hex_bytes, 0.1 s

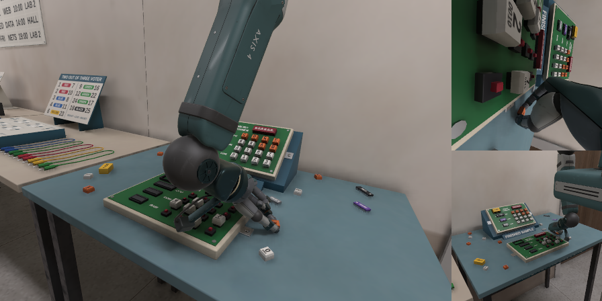R 107 259 386, 72 69 -6, 8 0 100, 7, tips 15 30 124, 16 60 126, 7 43 72. Base. Camera 272, 2 29 96, 100 -5 0

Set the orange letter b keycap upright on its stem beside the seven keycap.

7F78047F8812834815F7C800800800800800800800800800800800800
